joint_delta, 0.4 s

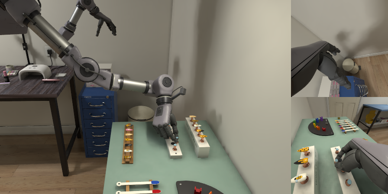R joints 32 19 42 -24 -86 156, 489 -600 834, 31 -39 -87, -88 -47 -10, 0, tips 15 36 124, 21 55 126, 5 44 73, -11 40 65, -27 38 59. L joints 32 18 117 -161 111 -171, 523 215 1115, 0 0 -100, -100 0 0, 96, tips 15 12 123, 26 -105 124, 5 -106 125, -16 -106 122, -40 -102 103. Torso joints 592. Base. Camera 36 -1140 1331, 46 78 -42, 87 -50 2

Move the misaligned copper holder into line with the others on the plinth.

R483507574513434493500t501506498i499494498m500500495r500500496l500500496 B500500500
